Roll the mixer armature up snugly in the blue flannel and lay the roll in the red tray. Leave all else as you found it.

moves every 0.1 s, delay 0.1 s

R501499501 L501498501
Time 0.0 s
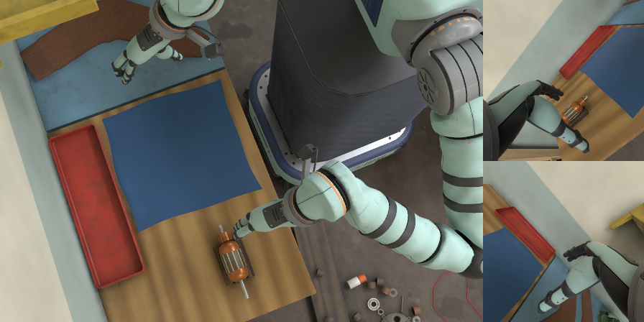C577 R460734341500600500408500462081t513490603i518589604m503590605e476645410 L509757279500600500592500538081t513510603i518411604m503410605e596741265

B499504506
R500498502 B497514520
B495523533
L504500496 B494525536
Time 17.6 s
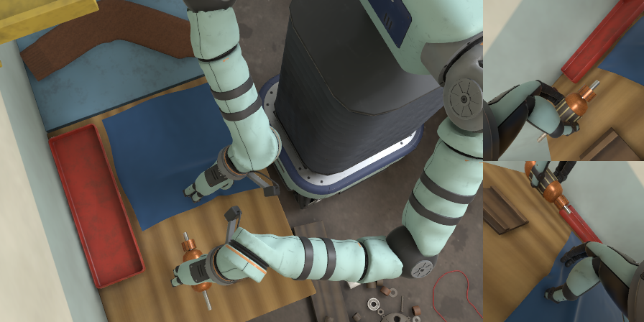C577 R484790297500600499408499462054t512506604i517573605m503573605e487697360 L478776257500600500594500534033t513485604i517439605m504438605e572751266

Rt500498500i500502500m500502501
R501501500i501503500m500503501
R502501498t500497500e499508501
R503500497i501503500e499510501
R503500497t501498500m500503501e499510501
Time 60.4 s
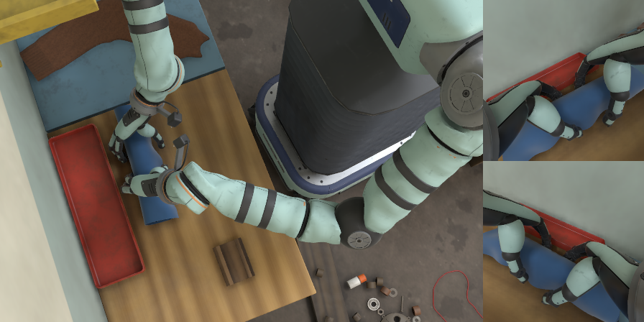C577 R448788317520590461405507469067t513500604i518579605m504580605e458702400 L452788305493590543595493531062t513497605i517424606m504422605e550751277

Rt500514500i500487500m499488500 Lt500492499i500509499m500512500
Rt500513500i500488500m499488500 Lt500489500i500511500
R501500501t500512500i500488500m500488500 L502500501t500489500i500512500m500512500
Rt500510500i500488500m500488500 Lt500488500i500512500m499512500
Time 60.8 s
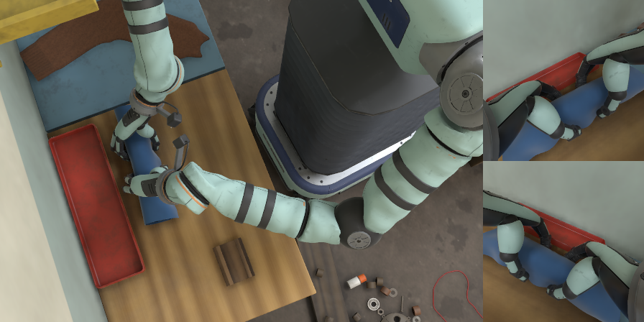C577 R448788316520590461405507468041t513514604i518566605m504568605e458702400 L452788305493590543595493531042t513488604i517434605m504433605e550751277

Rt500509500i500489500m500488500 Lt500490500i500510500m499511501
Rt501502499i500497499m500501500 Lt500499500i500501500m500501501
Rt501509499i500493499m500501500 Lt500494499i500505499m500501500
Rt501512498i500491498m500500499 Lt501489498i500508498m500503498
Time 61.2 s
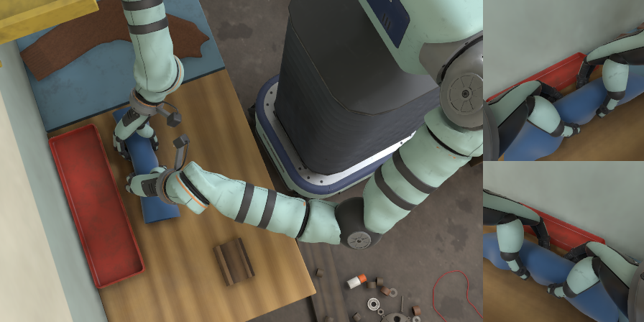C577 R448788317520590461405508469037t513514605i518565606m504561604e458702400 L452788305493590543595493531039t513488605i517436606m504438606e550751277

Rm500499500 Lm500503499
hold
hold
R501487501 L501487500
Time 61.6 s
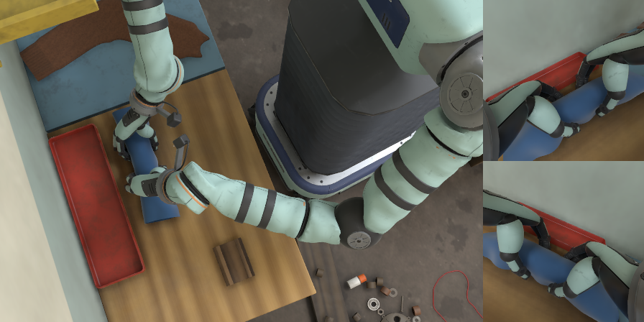C577 R448788317520590461405508469036t512514605i518565606m504560604e458702400 L452788305493590543595492531038t513487604i517436605m504438605e550751277

R501475500 L501475500
R498470497t501510499i499491499 L498470498t500491499
R493471494499499501500t501509499i499492499 L494472494500500501500t500490499
R484481487498499504500t501510499i499491499 L485481486499499504500
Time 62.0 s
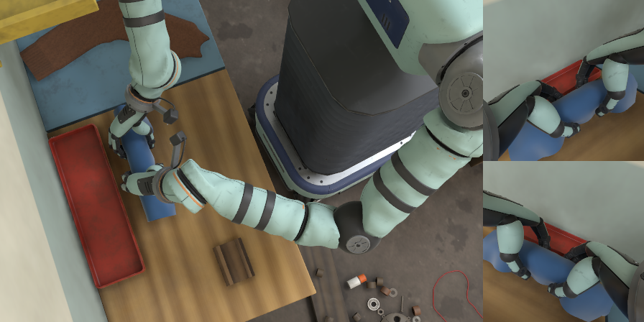C577 R447778315520590460406507468036t512514605i518565606m504560604e458693400 L451778304492590543595493532037t513487604i517436605m504438605e548747275

R476491479498498507500 L477490480498498507500
R472497476497498508500t501511498 L473496476497498508500
R471499475497498508500 L472498475497498509500
R472499475497498509500 L473499475497498509500
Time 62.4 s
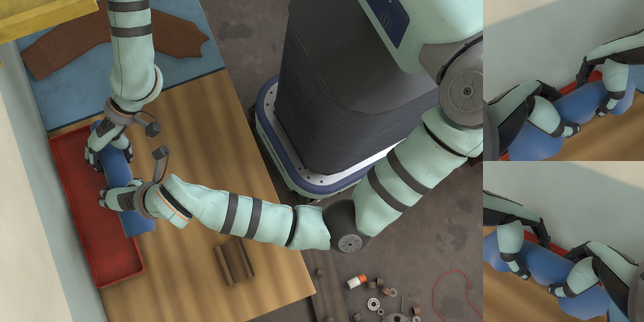C577 R434776305512590458406496465036t512514605i518565606m504560604e460697393 L439776293482590540594504534037t513487605i517436605m504438605e543743276

R474499477496499509500 L474499476496498509500
R478499481497499507500 L479499481497498507500
R484499486498499505500 L484499486498498505500
R492498493 L492498492498499504500
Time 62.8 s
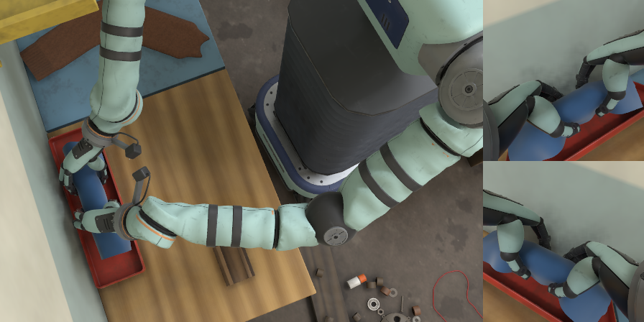C577 R424777295504589455408486463036t512515604i518565606m504560605e464704385 L428777284472589536592514536037t513487605i517436605m504438605e536739279

R498498499499500502500
hold
hold
hold
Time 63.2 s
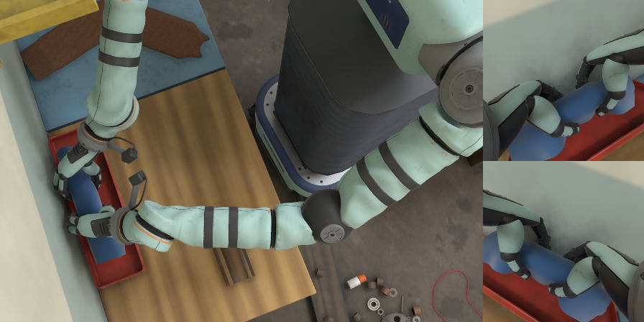C577 R423777295502589454408484464036t512515604i518565606m504560605e465705385 L428777284471589535592516536037t513487605i517436605m504438605e536739279

hold
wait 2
R502498503
hold
hold
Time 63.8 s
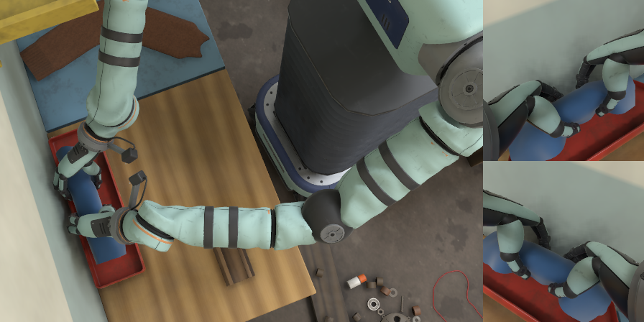C577 R423777295502589454408484464035t512515604i518565606m504560605e465705385 L428777284471589535592516536037t513487605i518436605m504438605e536739279

L502497501
hold
hold
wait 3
R502505502 L502505501
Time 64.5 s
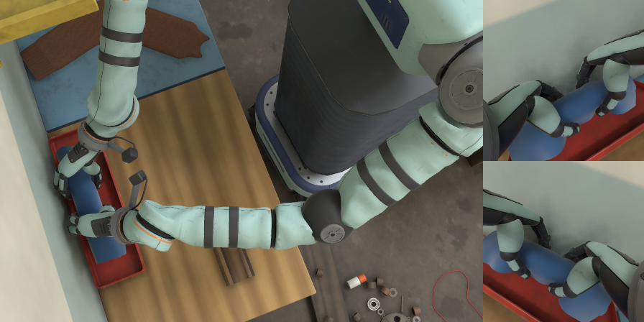C577 R423777295503589454408484464035t512515604i518565606m504560604e465705385 L428777284471589535592516536037t513487605i518436605m504438605e536739279

R502512502 L503512501
R503514502 L503514501
R503512503 L503512502
R503511503 L504510502
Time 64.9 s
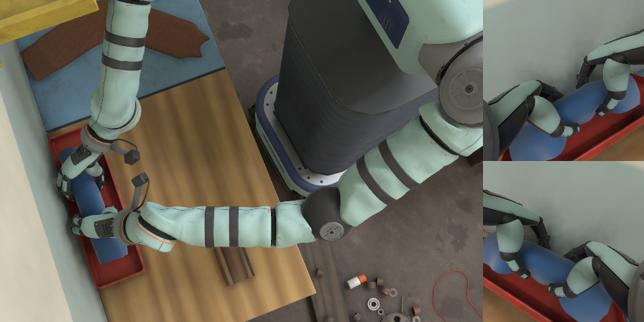C577 R424783295503589454408484464035t512515604i518565606m504560604e466711384 L428783284471589535592516536037t513487605i518436605m504438605e536741281

R504510503 L504509502
R503505502 L503505501
L502500501
hold
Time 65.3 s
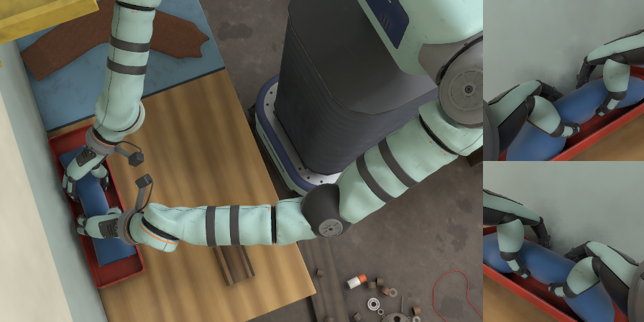C577 R424787295503589454408484464035t512515604i518565606m504560604e467714384 L429787284471589535592516536037t513487605i518436605m504438605e536742282

hold
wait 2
R502496502 L502496501
hold
hold
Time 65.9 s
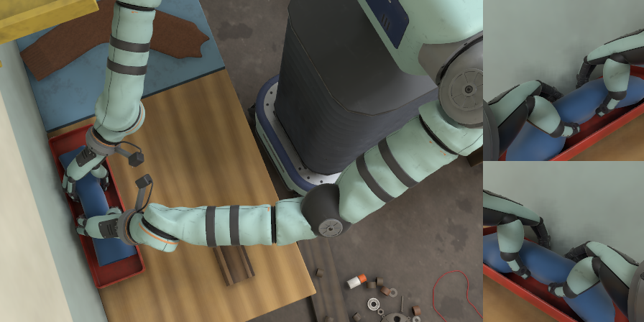C577 R424786295502589454408484464035t512515604i518565606m504560604e467713384 L429786284471589535592516536037t513487605i518436605m504438605e536742282

hold
R501499502t501508499i500492499m500501500 L502499502t500492499i500506499m500501500
R501500502t500501500i500498500m500505501 Lt500498500i500501500m500496500
R502498502t500494500i500504499m500510500 Lt500504500i500494500m500491500
R502496501t500492500i500507499m500511500 L502496501t500506500i500492500m500490500
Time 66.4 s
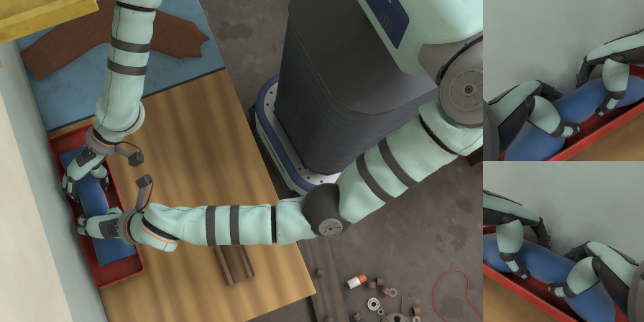C577 R424787295502589454408484464042t512512605i518567606m504567605e467714384 L429787284471589535592516536043t513489605i518433606m504433605e536742282

R502495501t501492500i500507499m500508500 L502494501t500507500i500492500
R502492502 L502492501t500504500i500496500
R502482504t500498500i500501500 L503482499
R501473507e492475506 L505472498
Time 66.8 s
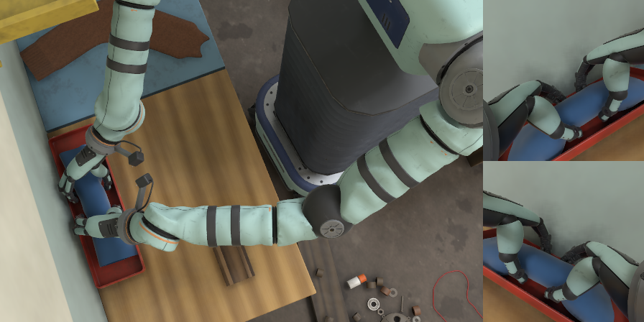C577 R424783296502589454408484464054t513506605i518573605m504572605e465710385 L429783284471589535592516536053t513494605i518428606m504428605e537742280

R504469510 L509468497500500499500
R507469515502500499500 L514468495499500498500
R515472525506500497500 L527472494497500495500
R523477535510501496500 L540477492495500491500
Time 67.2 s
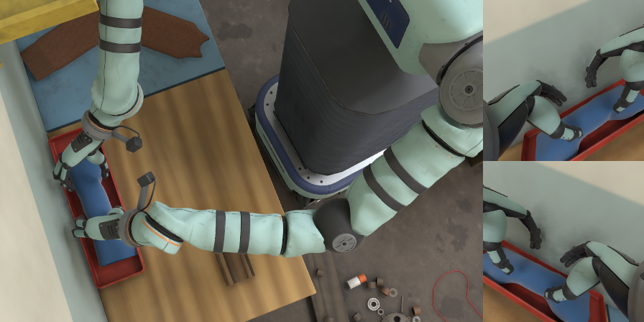C577 R427770302504590457408486463053t513506604i518572605m504572605e461695392 L436770281474591533592514537053t513494605i518428606m504428605e543740273

R528481541513501496500 L547480490494500489500e526493472
R528483541513500496500 L547482490494500489500
R523486534511500496500 L539486492495500490500
R516490526509500497500 L528490494497500492500
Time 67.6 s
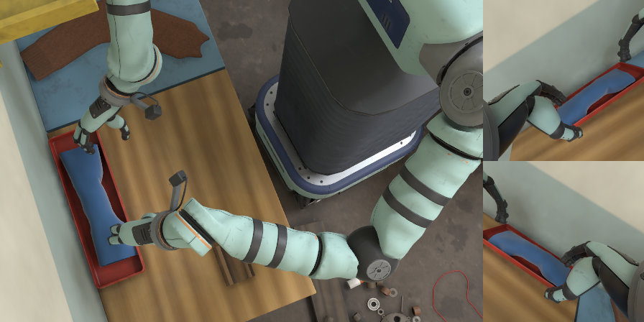C577 R438763319507596472407497463053t513506605i518572605m504572605e460678400 L455763277487596524593504537053t513494605i518428606m504428605e555738262

R509494514505500498500 L515494497499500495500
R503498505
hold
hold
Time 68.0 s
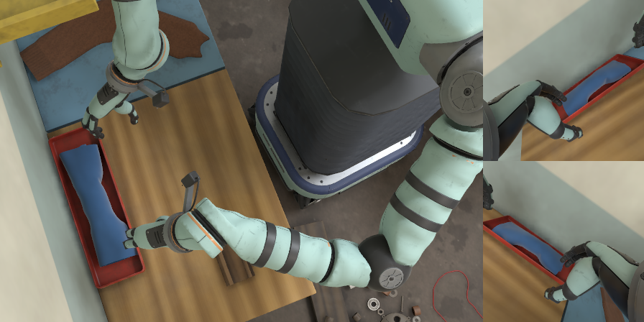C577 R440763322509597476407500463053t513506605i518572605m504572605e460675401 L459762276491597523593500537053t513494605i518428606m504428605e556736260

hold
hold
hold
hold
hold
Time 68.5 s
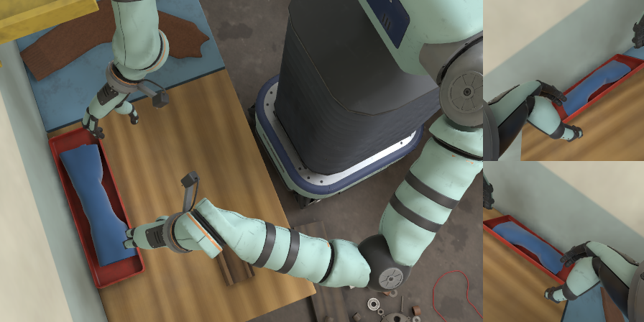C577 R441762322509597477407500463053t513506604i518572605m504572605e461675401 L459762276491597523593500537053t513494605i518428606m504428605e556736260

hold
hold
hold
hold
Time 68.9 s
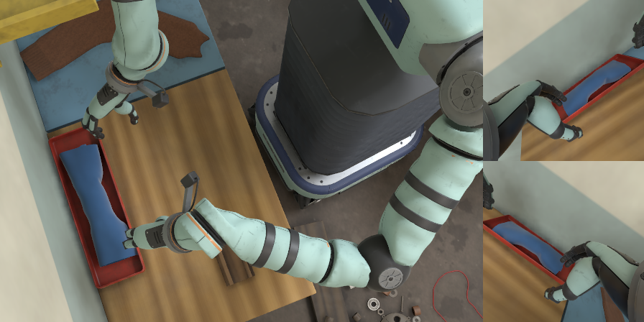C577 R441763322509597477407500463053t513506605i518572605m504572605e461675401 L459762276491597523593500537053t513494605i518428606m504428605e556736260

hold
hold
hold
hold
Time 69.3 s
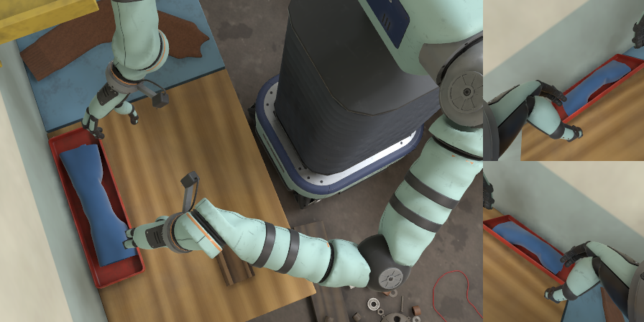C577 R441763322509597477407500463053t513506605i518572605m504572605e461675401 L459762276491597523593500537053t513494605i518428606m504428605e556736260

done
